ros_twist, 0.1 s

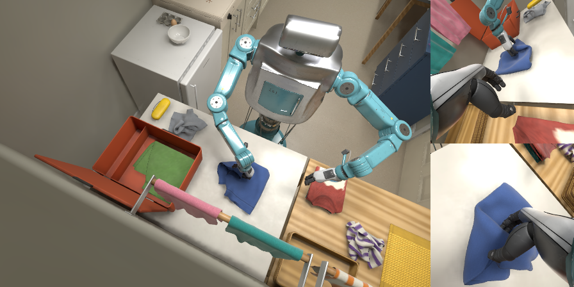R 499 -40 55, -2 -50 -86, 3 86 -50, 57, tips 15 11 125, 21 83 126, 4 83 125. L 432 302 184, 0 0 -100, -58 82 0, 50, tips 15 -14 124, 21 -80 126, 4 -79 125. Base. Camera 918 -1 1278, -38 -17 -91, -43 90 2

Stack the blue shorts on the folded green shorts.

right_twist: {linear: {x: -0.002, y: -0.005, z: 0.002}, angular: {x: 0.00, y: 0.00, z: 0.00}}
right_gripper: {position: 0.051}
right_thumb: {thumb_x: 0.006, thumb_y: 0.015, thumb_z: 0.000}
right_index: {index_x: 0.000, index_y: -0.018, index_z: 0.000}
right_middle: {middle_x: 0.000, middle_y: -0.016, middle_z: 0.000}
left_twist: {linear: {x: 0.000, y: 0.000, z: 0.000}, angular: {x: 0.00, y: 0.00, z: 0.00}}
left_gripper: {position: 0.050}
left_thumb: {thumb_x: 0.000, thumb_y: 0.000, thumb_z: 0.000}
left_index: {index_x: 0.000, index_y: 0.000, index_z: 0.000}
left_middle: {middle_x: 0.000, middle_y: 0.000, middle_z: 0.000}
cmd_vel: {linear: {x: 0.000, y: 0.000}, angular: {z: 0.00}}
